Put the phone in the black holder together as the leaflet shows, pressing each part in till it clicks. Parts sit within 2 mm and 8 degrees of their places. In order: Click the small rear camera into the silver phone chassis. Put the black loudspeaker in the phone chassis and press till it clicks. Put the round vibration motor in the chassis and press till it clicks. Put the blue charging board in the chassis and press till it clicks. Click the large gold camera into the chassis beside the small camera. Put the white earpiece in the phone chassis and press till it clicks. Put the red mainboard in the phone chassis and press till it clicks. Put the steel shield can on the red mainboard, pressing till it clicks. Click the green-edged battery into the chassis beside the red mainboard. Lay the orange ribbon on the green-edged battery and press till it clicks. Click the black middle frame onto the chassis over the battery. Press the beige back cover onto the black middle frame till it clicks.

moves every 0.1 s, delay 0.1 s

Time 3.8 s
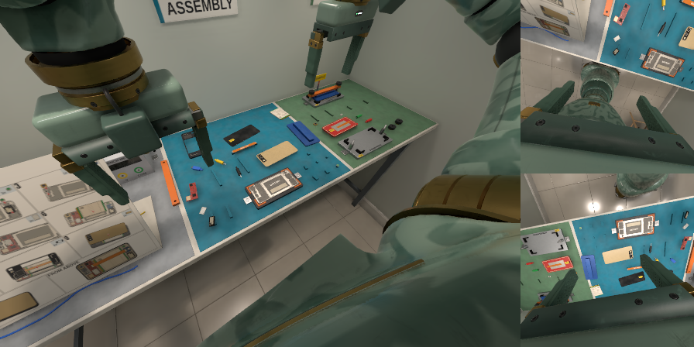C551 R538550355500600499417500444110e597520322 L467556287500600499583501556110e409497244

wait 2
R498501500500497500500
R495502500500493500500
R492504501499489499500
R489506501499484499500e492495504 L500499499
R486508502500480499500e491496505
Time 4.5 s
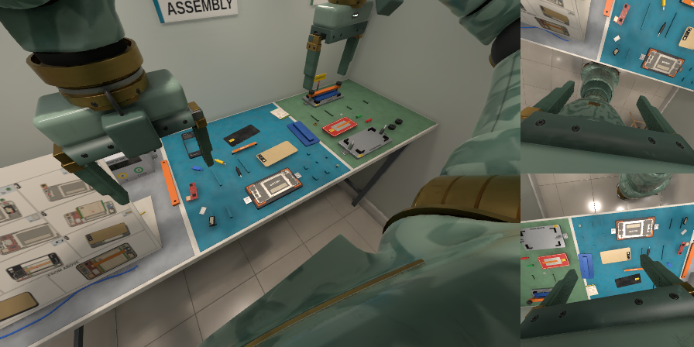C551 R537551355501600499423500436110e596520323 L467556287500600499583501556110e409497244

R484509502500476500500e490497506
R481512503499473500500e487498508
R479514503499469500500e484498509
R477516503499466500500e483498509
R475518502499464500500e481499510
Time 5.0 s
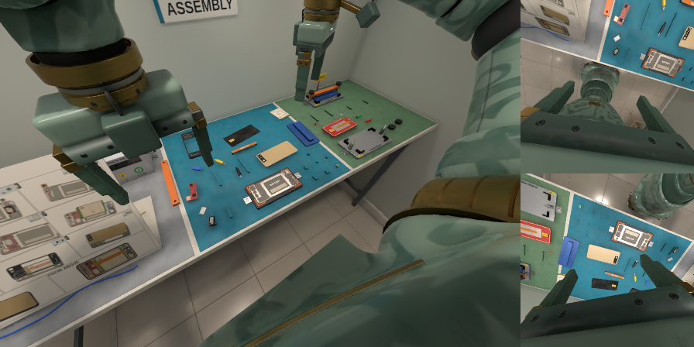C551 R527557357502600498461499408110e589519327 L467556287500600499583501556110e409497244

R474519502500463500500e481501510
R473520502500462501500e482502509
R473521501500462501500e481503509
R474522500500462501500e482503508
R475521500500463501500e481504508
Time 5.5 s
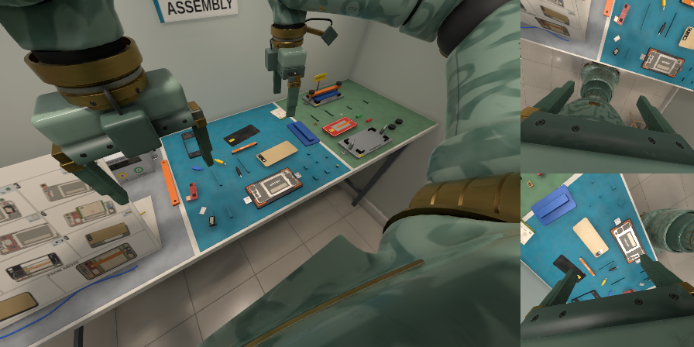C551 R513568358503600498529497404110e578519332 L467555287500600499583501556110e409497244

R476520499500466502500e483505507
R478520498500468502500e484505506
R481517498500471502500e486504505
R484515498501475501500e488504504
R486512497501480501500e490503503
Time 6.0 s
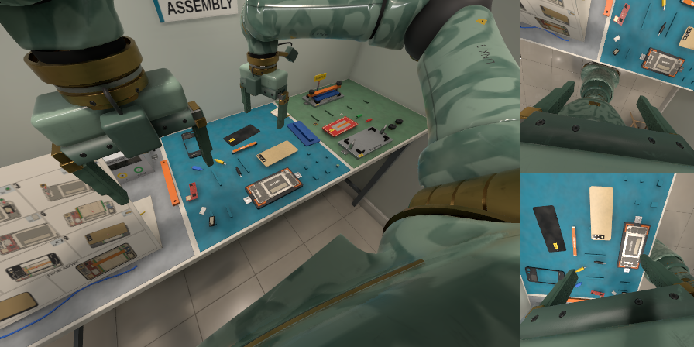C551 R501579357502600499580498440110e569521336 L467556287500600499583501556110e410497244

R490510497500485501500e494503502
R493505499500490501500
R497502499
hold
hold
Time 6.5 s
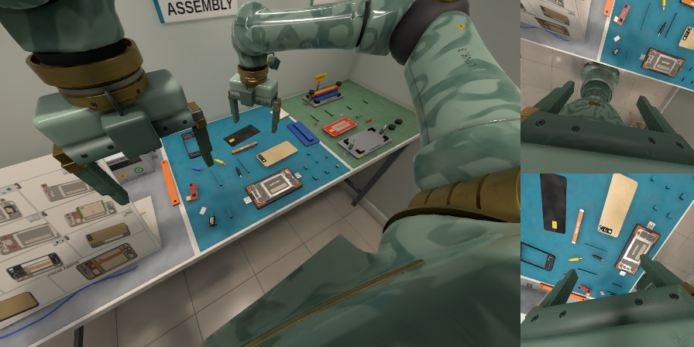C551 R496584357500600500592500461110e565523337 L467556287500600499583501556110e409497244

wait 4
R501499499
hold
hold
hold
B501500501
B502502505
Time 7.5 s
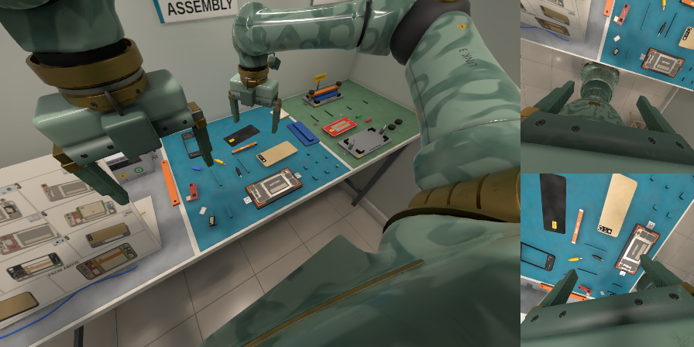C551 R496584357500600500592500461110e565523337 L467556287500600499583501556110e409497244

B505504510
L499500499 B508507516
R498499500500499500500 B512509522
B514512527
B516514531
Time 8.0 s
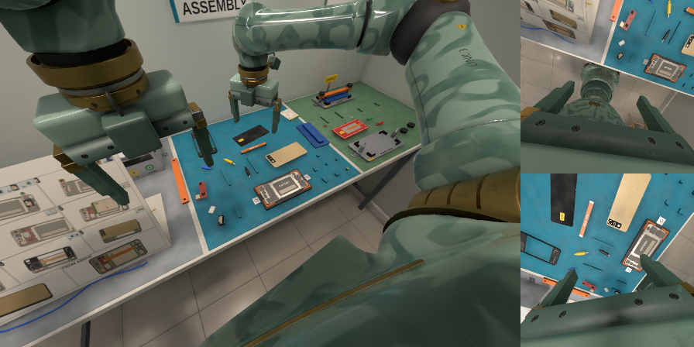C551 R496584357500600500592500461110e565523337 L467556287499600499583501556110e409497244

R500500499 B518515535
B520516540
B522518543
B523520545
B524520546
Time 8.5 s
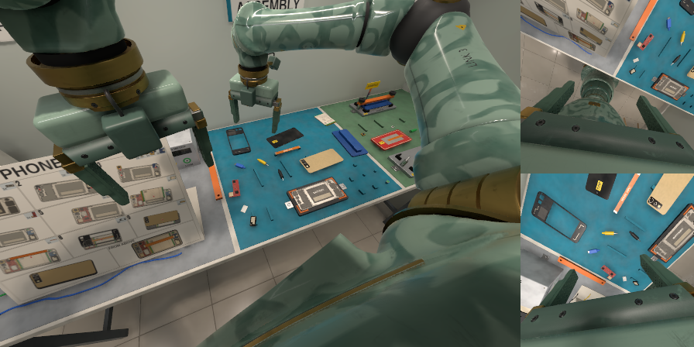C551 R496584357500600500592500462110e565523337 L467556287500600499583501556110e409497244

B524521548
B525521549
B525521548
B524520547
B523519545
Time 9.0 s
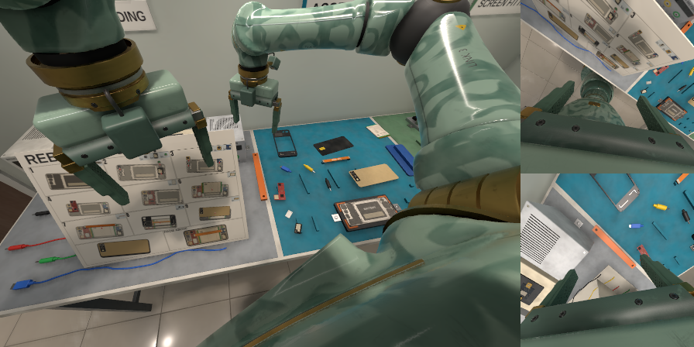C551 R496584357500600500592500462110e565523337 L467556287500600499583501556110e409497244

B521518543
B520517539
B518516535
B516514532
B514511527
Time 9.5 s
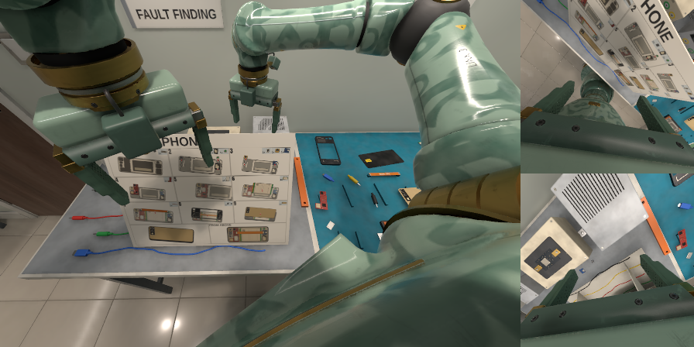C551 R496584357500600500592500462110e565523337 L467556287500600499583501556110e410497244

B512509522
B509507516
B505504511
B502502505
hold
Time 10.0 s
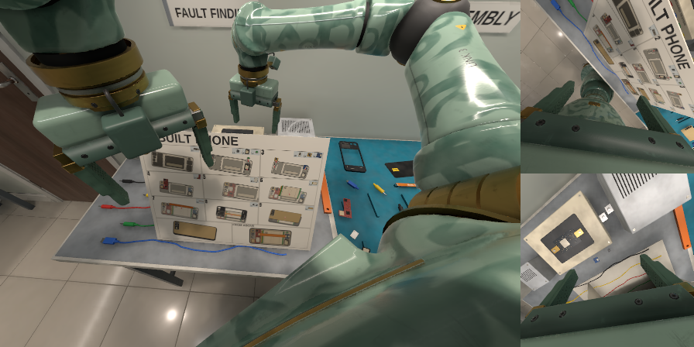C551 R496584357500600500592500462110e566523337 L467556287500600499583501556110e410497244

hold
hold
hold
hold
hold
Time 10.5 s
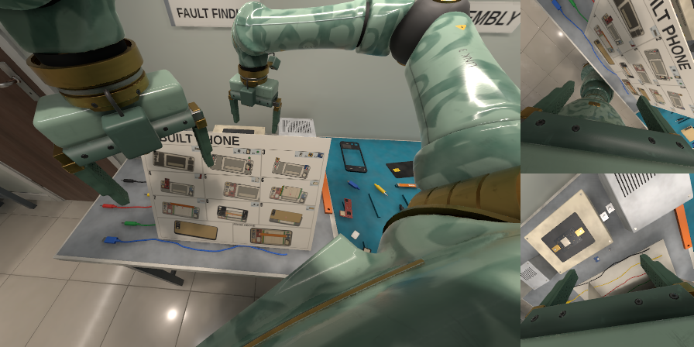C551 R496584357500600500592500462110e565523337 L467556287500600499583501556110e409497244

R499510494500497500482 L489500492
R497522488500493500460 L475500484
R495533484501491500469 L460500476
R495540483501491501460 L451500470
R497545487500493501468 L448501467
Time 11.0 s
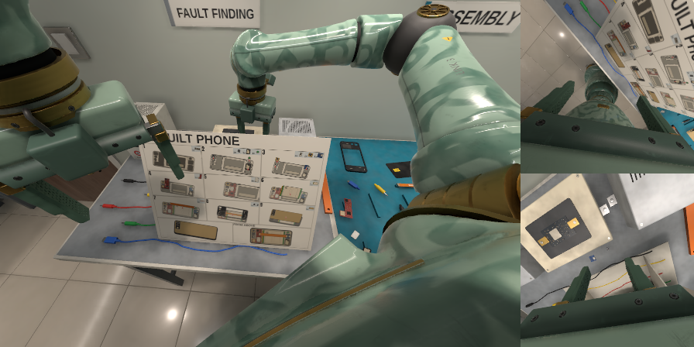C551 R494595352500600501596500471046e565527338 L454556279500600500583500556110e401498236

R498546492500496500492 L448501466e464515450
R499546495 L447501466500500501500e468519448
R499544496 L446502467
R499535497 L447503467
R500524498 L447503466
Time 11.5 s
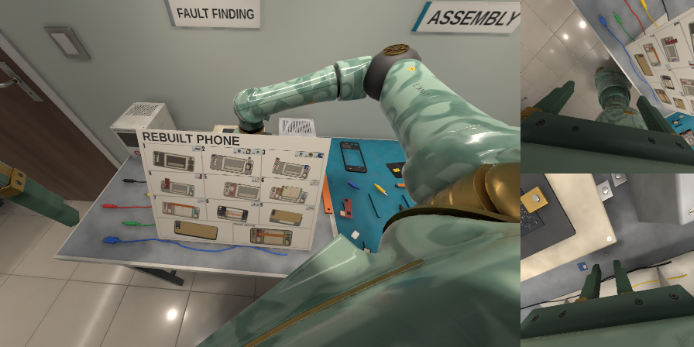C551 R494620348500600500597500476023e562540340 L426557261500600501583500556110e382507208

R500512499 L447504466
L447505466
L448506468
L453508471
L465511478
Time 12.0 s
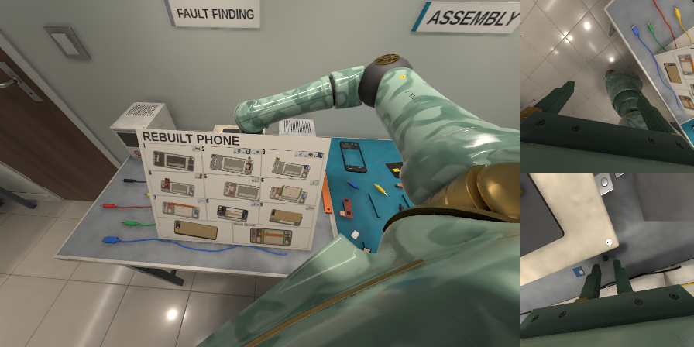C551 R493624348500600500597501476023e561544340 L398560244501600501583499556110e378521179

L477512485
L488507493
hold
hold
hold
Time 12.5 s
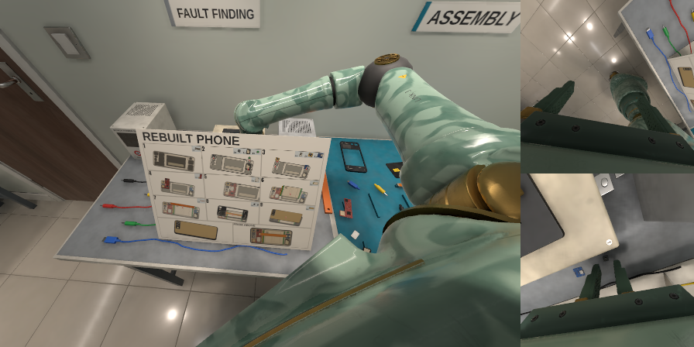C551 R493624348500600500597501476023e561544340 L390564238500600500583500556110e378528169

hold
R500501501
R501503503
R501504503
R501504502
R500504501500499500500
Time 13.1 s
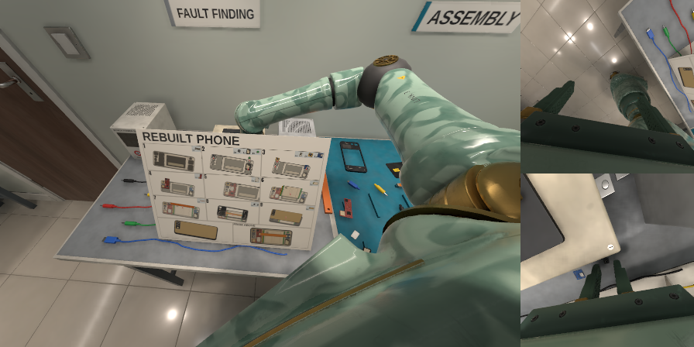C551 R494625349500600500597501476023e561545340 L390564238500600500583500556110e378528170

R500504501
R500504501
R500504501
R500504501
R501504500
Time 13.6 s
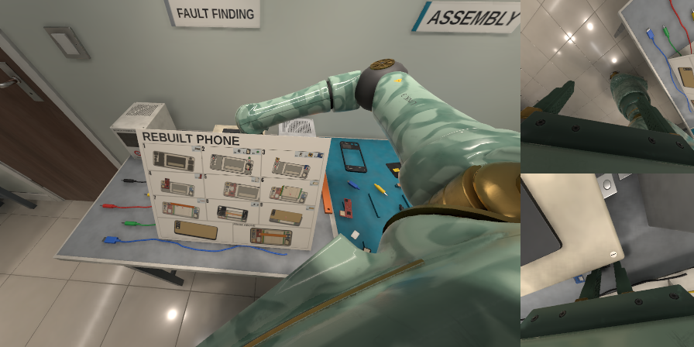C551 R493628349500600500597500477023e560546340 L390564238500600500583500556110e378528170

R501505500
R500506500e498500500
R500505499
R500500500
hold
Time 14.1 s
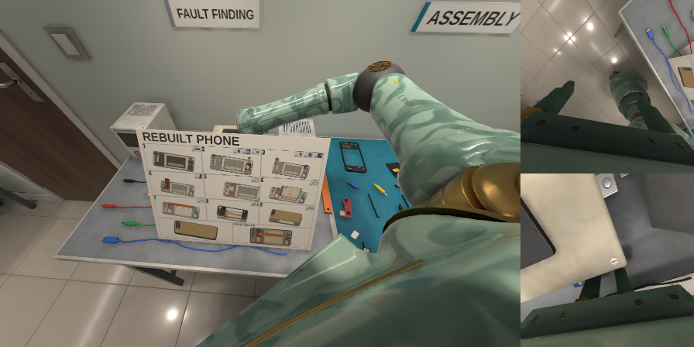C551 R493630350500600501597501477023e560547340 L390564238500600500583500556110e378528170

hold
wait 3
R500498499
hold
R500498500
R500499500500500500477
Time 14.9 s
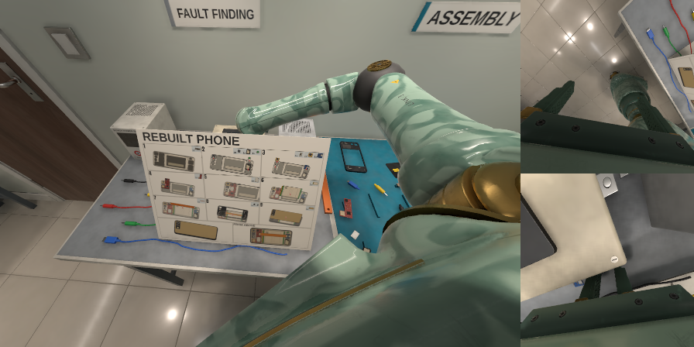C551 R493630350500600500597500477023e560546340 L390564238500600500583500556110e378528170

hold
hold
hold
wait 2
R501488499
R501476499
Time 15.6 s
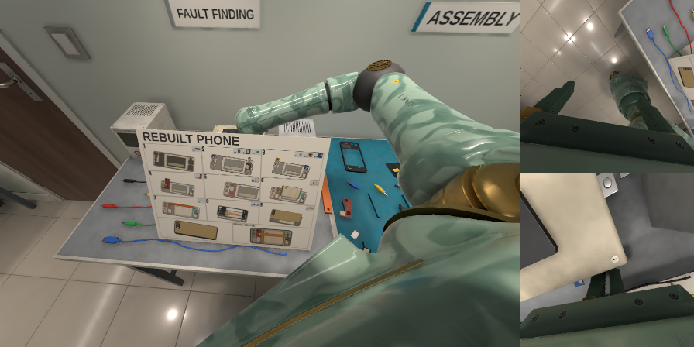C551 R493630350500600500597500477009e560546340 L390564238500600500583500556110e378528170

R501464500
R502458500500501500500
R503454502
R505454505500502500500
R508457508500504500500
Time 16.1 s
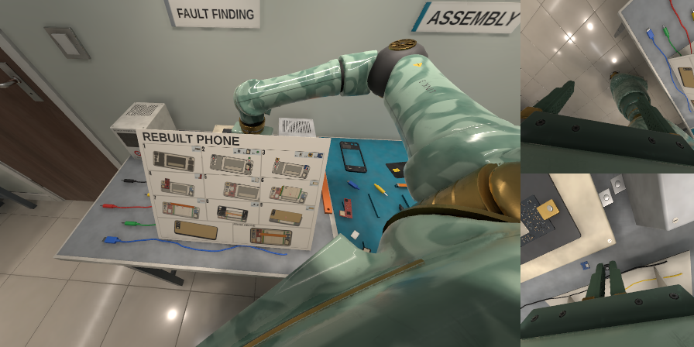C551 R494611350499600501597501476009e564537339 L390564238500600500583500556110e378528170

R510461509500505500500
R509469509500505500500
R506478507499504500500
R503488504
hold
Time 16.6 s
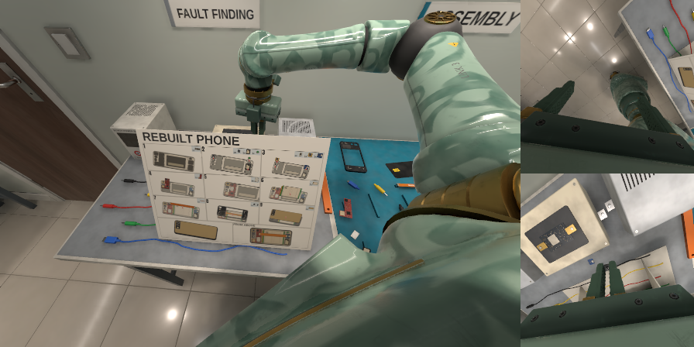C551 R498592355499600501595501469009e569529338 L390564238500600500583500556110e378528170

hold
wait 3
B499499495
B498498486
B496497475
B495496465
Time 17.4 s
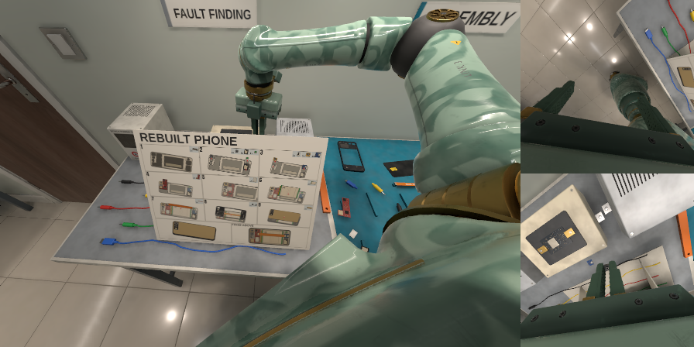C551 R498591355499600500595501468009e569528338 L390564238500600500583500556110e379528170

B494494455
B492493447
B491492440
B490492433
B489491427
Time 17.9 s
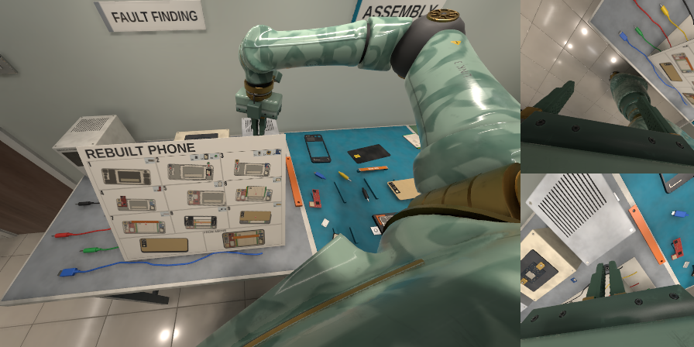C551 R498591355499600500595501468009e569528337 L390564238500600500583500556110e378528170

B488490424
B488490422
B488490420
B488490420
B488490421
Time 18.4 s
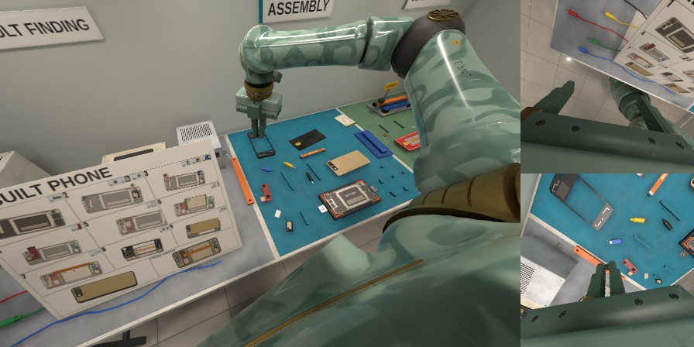C551 R498591355499600500595501468009e569528337 L390564238500600500583500556110e378528170

B488491425
B489491429
B490492435
B491492440
B492493448
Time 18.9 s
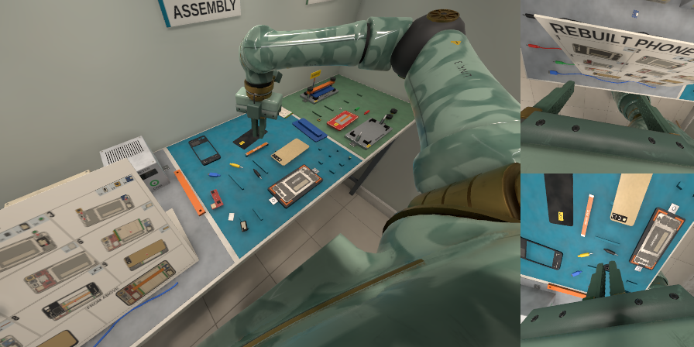C551 R498591355499600500595501468009e569528337 L390564238500600500583500556110e378528170

B494494457
B495496467
B497497477
B498499487
hold
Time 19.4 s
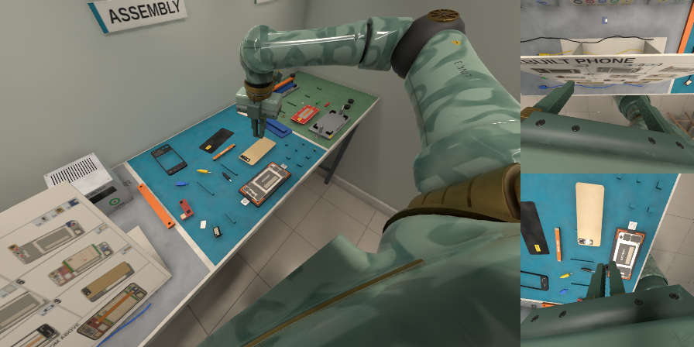C551 R498591355499600500595501468009e569528338 L390564238500600500583500556110e378528170

hold
hold
hold
hold
R497507490500504500500
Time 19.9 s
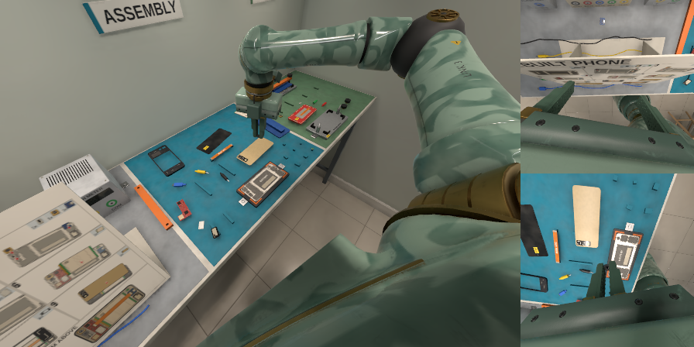C551 R498591355499600500595501468009e569528337 L390564238500600500583500556110e378528170

R494516479500508500500
R491524471500512500500
R489530467500514500500
R489534465500514501500
R489535466499514501500
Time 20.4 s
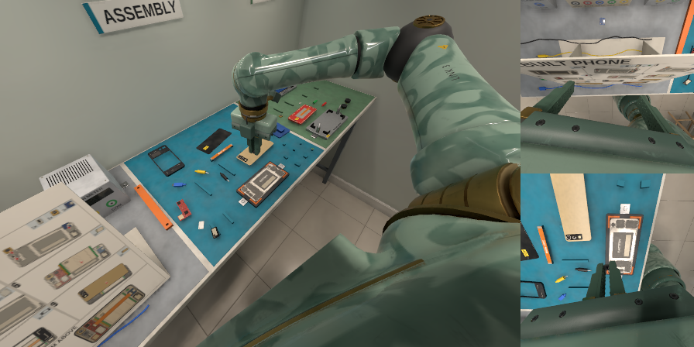C551 R495601344499600501588501453009e566531339 L390564238500600500583500556110e378528170

R490537469499513501500
R492537474500511500500
R495532483500507500500
R497523491
R499513496500501501500
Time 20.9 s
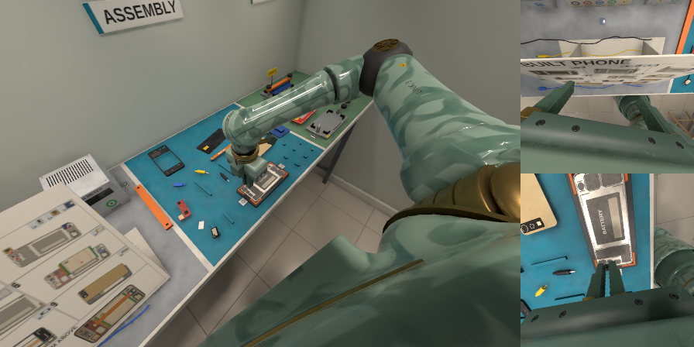C551 R490620329500600500576501435009e557539340 L390564238500600500583500556110e378528170

hold
hold
hold
R501501500
R500503499499501500500
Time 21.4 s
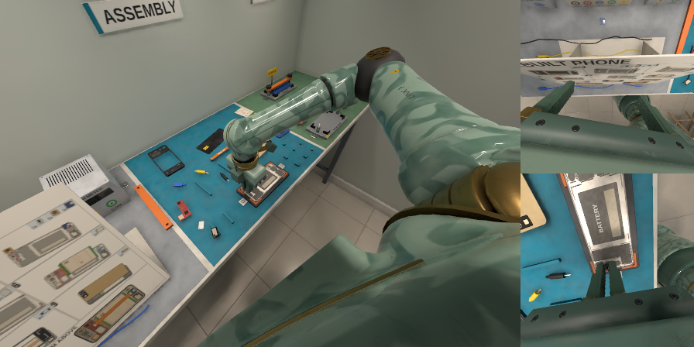C551 R490624328499600500576501435009e557541340 L390564238500600500583500556110e378528170

R500504498
R500504499500500500500
R500503500
R500503500
R500504500
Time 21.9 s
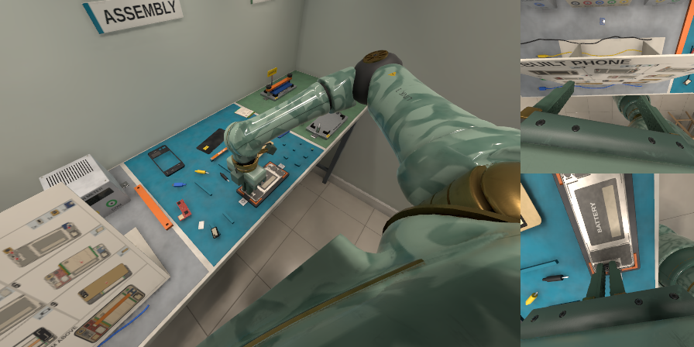C551 R490626328499600500575501434009e556543340 L390564238500600500583500556110e378528170

R500506500
R500508500
R501510500
hold
hold
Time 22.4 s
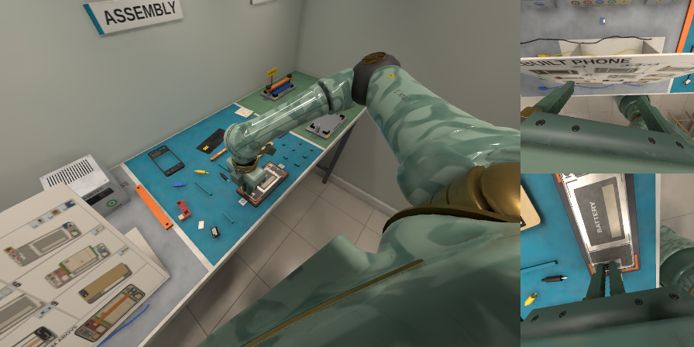C551 R490627328499600500575501434009e556543341 L390564239500600500583500556110e378528170

R500504500
R501500500
R500499500
R500499500500500500510
R500499500500500500508
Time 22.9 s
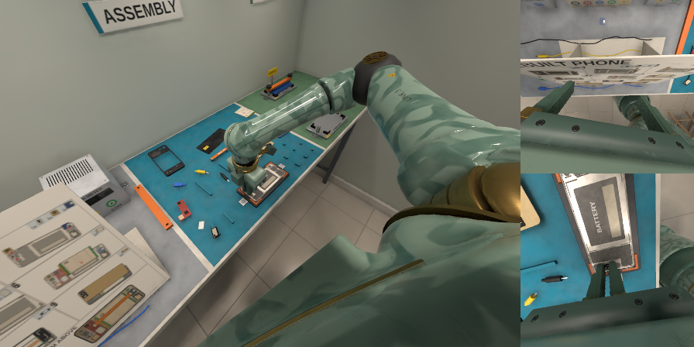C551 R490626327499600499575501434013e556543340 L390564238500600500583500556110e378528170

hold
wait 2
R501499499
hold
hold
R500500500
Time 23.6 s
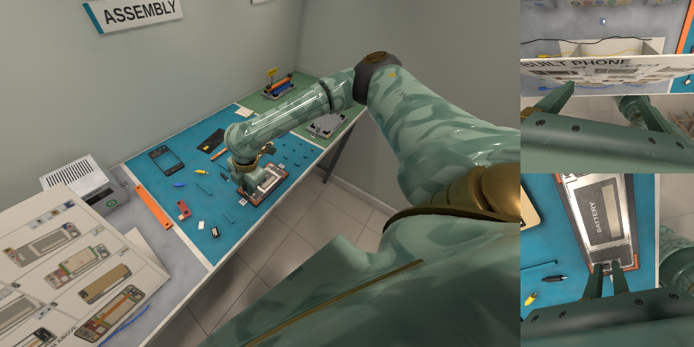C551 R490626327499600499575501434017e556543340 L390564238500600500583500556110e378528170

R500498500
R499488498
R497478494500502500508e497483500
R490474482500505500500
R482476470500509500516
R477483462500511500500
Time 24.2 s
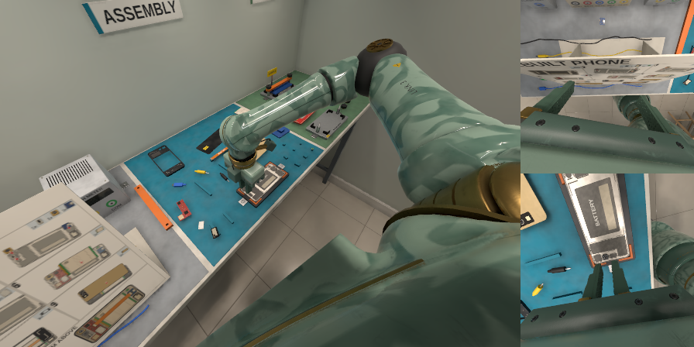C551 R488619324499600499573501432017e554537340 L390564238500600500583500556110e378528170

R475491459500512500524
R475499459499512500500
R475504459499512500500
R477512461499511500500
R480518466500509501500
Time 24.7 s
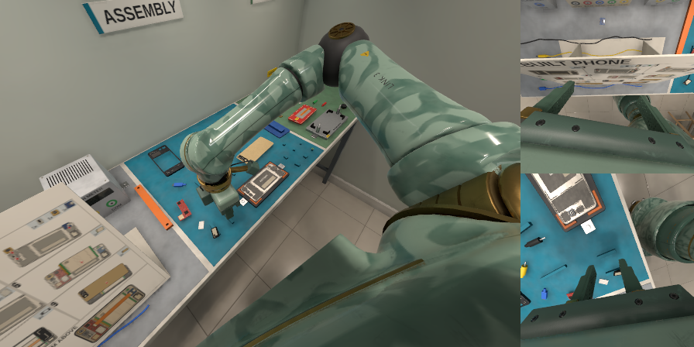C551 R475615303499600500556500417041e533532338 L390564238500600500583500556110e378528170

R487520478500506501500
R494518489499503500500
R498511496
R500504499
R501500499500500501500
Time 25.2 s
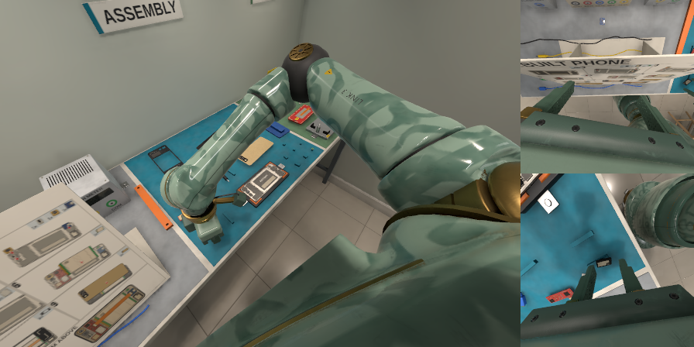C551 R469624292500600499548499412041e520538334 L390564238500600500583500556110e378528170

hold
hold
hold
hold
R500501501505502496500
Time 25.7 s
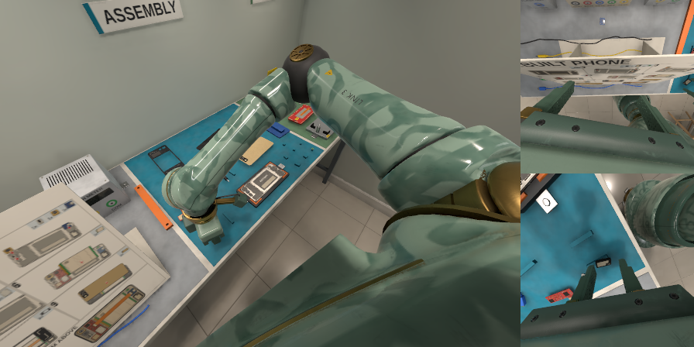C551 R469624292499600499548500412041e521538334 L390564238500600500583500556110e378528170

R499502502509504492500
R499502502511505491500
R500502502511505491500
R500502502511505492500
R500502501511505492497
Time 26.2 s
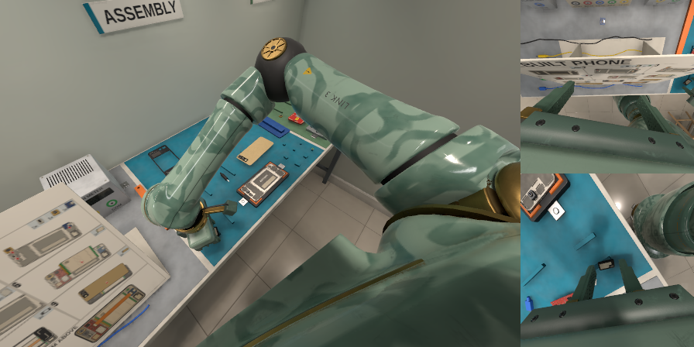C551 R469625293513598515541509409041e509534327 L390564238500600500583500556110e378528170

R500502500511504492500
R500502500511504493500
R500501500507503495500
R501500500
hold
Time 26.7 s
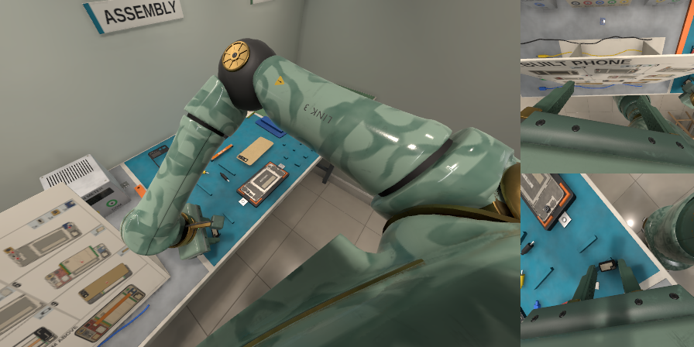C551 R469627294526592530537519409038e496532317 L390564238500600500583500556110e379528170

hold
hold
R501502500
R502504501
R502505502
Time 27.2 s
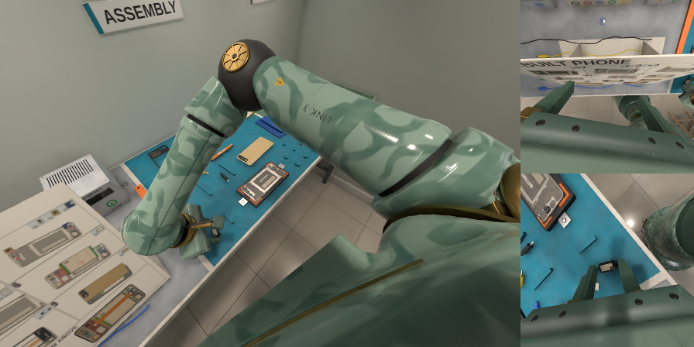C551 R469627294526592530537519409038e496532317 L390564238500600500583500556110e378528170

R502505502
R502505501
R500500500
hold
hold
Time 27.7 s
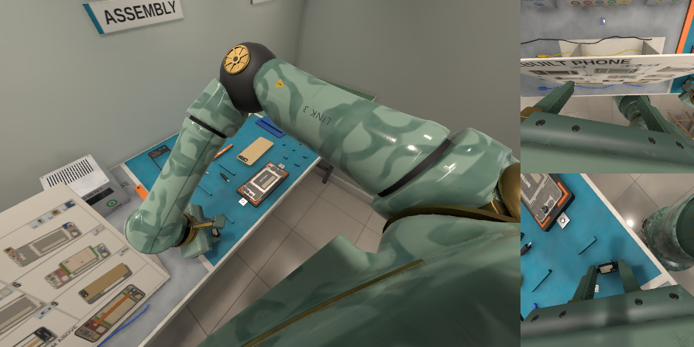C551 R469628294526592530537519409038e497533317 L390564238500600500583500556110e378528170

hold
hold
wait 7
R500499499500500500462
hold
hold
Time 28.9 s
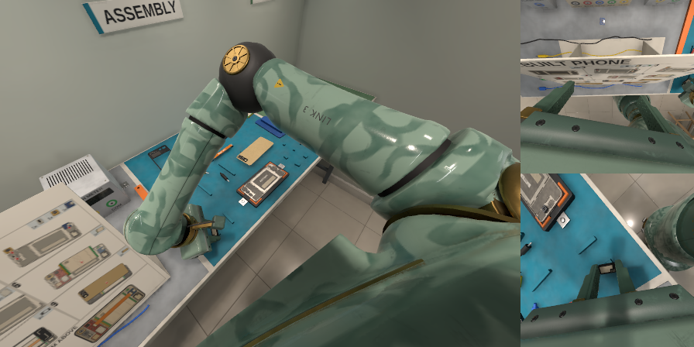C551 R469628294526592530537519409028e496533317 L390564238500600500583500556110e378528170

R501500500
hold
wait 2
R503486503501504502500
R507473508501510505500
R515471516502521509500
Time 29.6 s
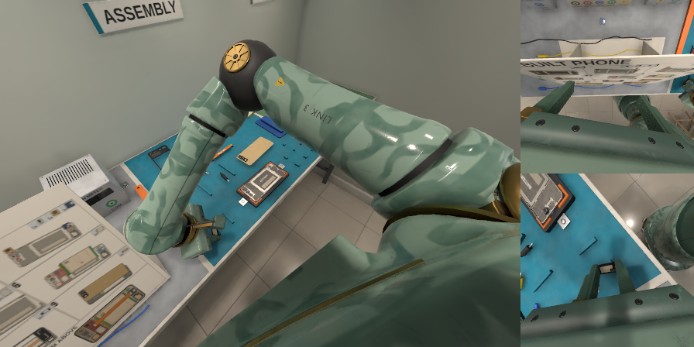C551 R470626295526592530535520408028e497531317 L390564238500600500583500556110e379528170

R522477524504531512500
R526483528505537514500
R527487529504539514500
R527491529503540513500
R527494529503540513500e549497520
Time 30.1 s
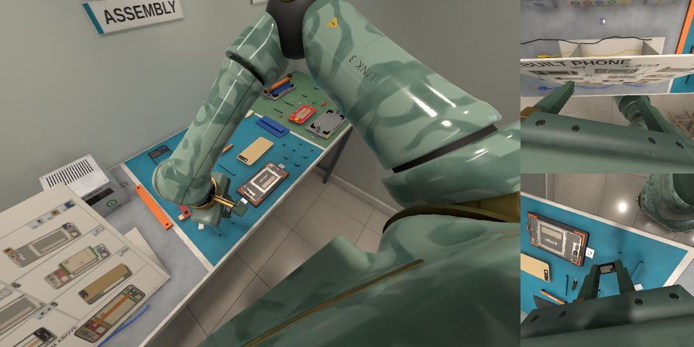C551 R481614307519595523475527407028e516516327 L390564238500600500583500556110e378528170

R527496529502540512500e556507522
R527498529501540511500e559515520
R526499529501540511500e559521514
R527500529501541510500e560525510
R527502529500541509500e555521504
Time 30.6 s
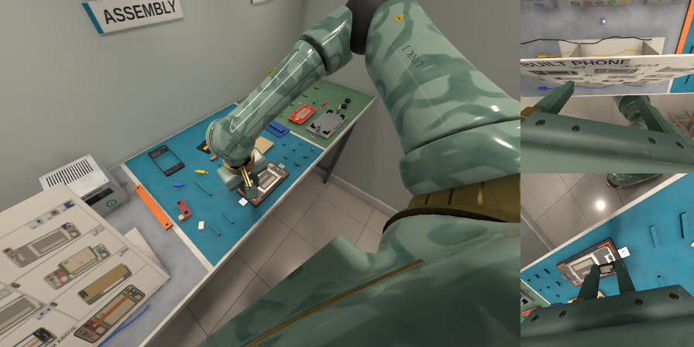C551 R495612323512598513413517453028e546520337 L390564238500600500583500556110e378528170

R527504529499541508500e551520499
R527506529498541507500e545517495
R527509529498540507500e539512493
R526512527498539506500e533510492
R523516525497536505500e527516493
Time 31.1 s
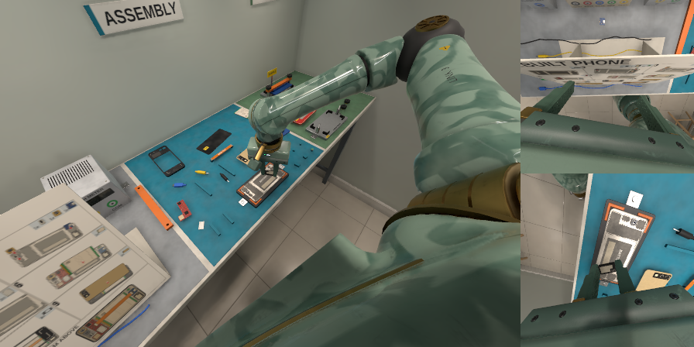C551 R509616339504600505404502528028e572530337 L390565239500600500583500556110e378528170

R517518519497527504500e518518495
R511520511498516502500e509517498
R504511505500507501500
hold
hold
